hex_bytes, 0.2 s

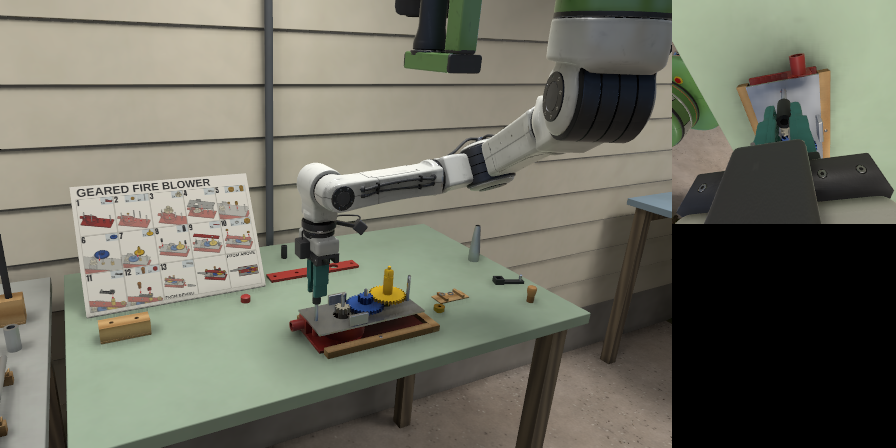R -21 490 980, 0 100 0, -45 0 89, 17. Base. Camera 609, 1 33 94, 100 -4 0

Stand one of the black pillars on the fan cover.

7FF8028BA800800800E9F800800800
